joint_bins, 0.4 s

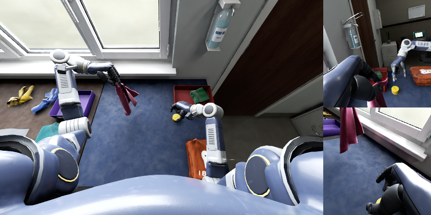R joints 18 -4 -14 105 39 -75 -26, 400 -75 159, -13 40 -91, 88 47 8, 34, tips 15 13 125, 15 80 125, 6 43 75, -10 40 66, -21 39 60. L joints 36 47 -19 64 91 -115 -47, 472 207 351, -34 -56 -75, -37 82 -44, 0, tips 14 -38 124, 17 -52 126, 7 -45 63, -10 -43 56, -22 -42 51. Torso joints 693. Base. Head 0 60. Camera 99 1 777, 50 0 -87, 0 -100 0

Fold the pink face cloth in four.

133 126 132 116 152 135 137 89 128 128 128 128 128 128 128 128 128 128 128 128 128 128 128 141 140 89 119 156 128 106 0 128 128 128 128 128 128 128 128 128 128 128 128 128 128 128 128 128 128 128 128 128
